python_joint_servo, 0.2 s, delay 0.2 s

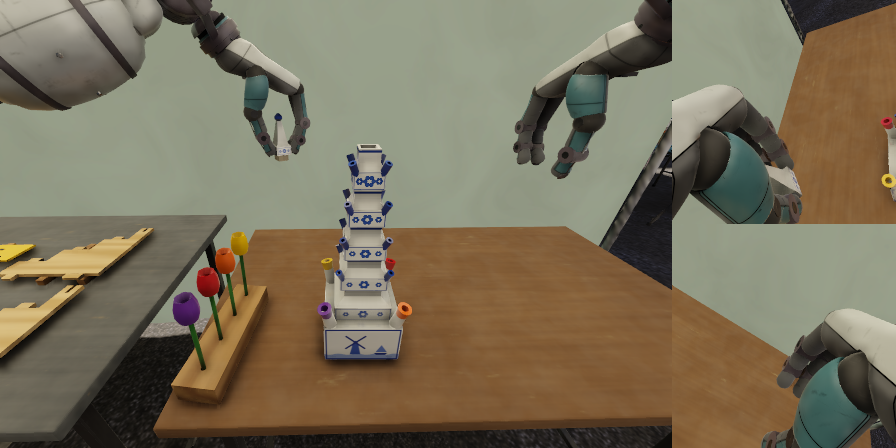R joints 143 57 -74 109 83 -88 43, 727 -233 1143, 1 0 -100, 98 17 1, 49, tips 21 23 153, 29 93 154, 6 93 154. L joints 144 54 -78 97 105 -77 2, 753 207 1144, -2 -2 -100, -69 72 0, 24, tips 22 -37 152, 29 -81 154, 5 -81 154. Torso joints 268. Head 10 28. Camera 271 16 1244, 87 15 -47, 17 -98 0
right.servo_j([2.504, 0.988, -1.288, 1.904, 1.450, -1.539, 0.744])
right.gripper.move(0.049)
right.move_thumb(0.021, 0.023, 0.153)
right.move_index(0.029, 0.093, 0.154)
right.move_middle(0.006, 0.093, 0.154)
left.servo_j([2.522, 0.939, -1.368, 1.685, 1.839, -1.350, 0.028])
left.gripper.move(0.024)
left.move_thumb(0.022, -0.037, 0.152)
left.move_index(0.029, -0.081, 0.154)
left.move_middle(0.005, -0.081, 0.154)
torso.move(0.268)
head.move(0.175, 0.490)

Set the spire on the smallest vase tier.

right.gripper.move(0.050)
left.servo_j([2.556, 0.829, -1.307, 1.664, 2.022, -1.427, -0.133])
left.gripper.move(0.010)
left.move_thumb(0.024, -0.058, 0.146)
left.move_index(0.030, -0.068, 0.150)
left.move_middle(0.006, -0.075, 0.151)
head.move(0.174, 0.492)
